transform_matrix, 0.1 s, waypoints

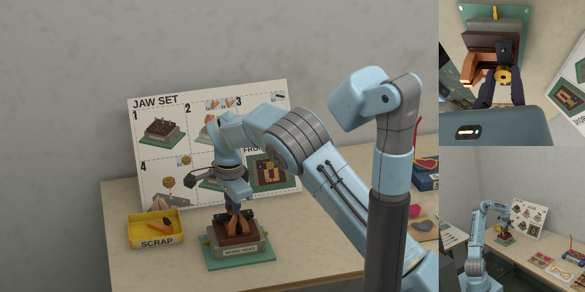R 584 272 923, -1 1 -100, 97 25 0, 27. Base. Camera -777 531 1877, 85 -15 -50, -20 -98 -4
matrix: -0.247 0.969 -0.006 0.584 0.969 0.247 0.010 0.272 0.012 -0.003 -1.000 0.923; gripper: 0.027
base: 0.000 0.000 0.000

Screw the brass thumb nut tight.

matrix: 0.447 0.895 -0.009 0.584 0.895 -0.446 0.011 0.262 0.006 -0.013 -1.000 0.923; gripper: 0.000
